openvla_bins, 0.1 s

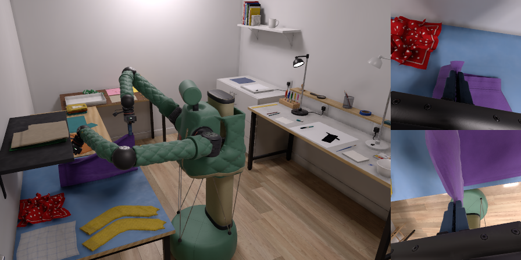R -421 22 2014, 4 98 19, -40 -16 90, 3. L -787 189 1883, -54 84 -3, -41 -23 88, 4. Base. Camera 1065, 0 -92 -40

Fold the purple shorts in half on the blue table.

123 126 138 125 129 126 0 126 128 134 125 128 128 0 128 128 128
